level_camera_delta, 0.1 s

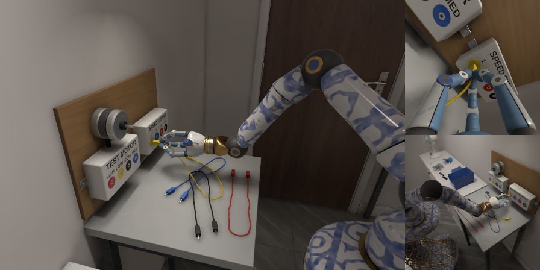R -126 394 748, -96 10 25, 17 -48 86, 4, tips 0 -10 148, 7 4 147, -9 6 148. Camera 505, 1 43 90, 100 -2 0

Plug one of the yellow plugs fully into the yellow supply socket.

R492498502500500500496t500512494i488493491m515492491
